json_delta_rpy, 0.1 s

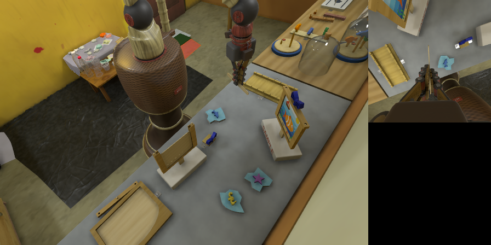R 539 53 1002, 0 1 -100, -38 -92 -1, 1. Base. Camera 853 -519 1577, -48 38 -79, 74 66 -13

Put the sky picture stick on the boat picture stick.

{"arm": {"position": {"x": -0.7, "y": -13.6, "z": 5.7}, "rotation": {"roll": -0.2, "pitch": -0.3, "yaw": 4.2}, "grip": 0.00}}
